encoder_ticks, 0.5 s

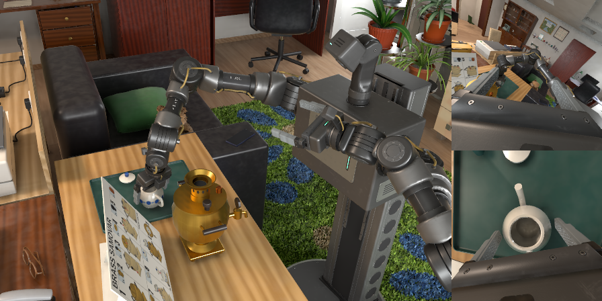R joints 108 29 -133 89 -69 3 45, 581 -382 49, 6 -31 -95, -98 -21 0, 110. L joints 98 51 -45 142 -39 -1 -32, 362 60 503, 25 -97 -7, -93 -26 28, 110. Torso joints 641. Base. Camera 1052 829 1094, -45 -70 -56, -84 54 1
3274,2374,534,3058,1258,2087,2556,110,3167,2623,1532,3666,1600,2032,1687,110,641,0,0,2048

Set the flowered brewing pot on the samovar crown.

3253,2377,531,3044,1272,2075,2547,78,3167,2623,1532,3666,1601,2032,1687,110,641,0,0,2048
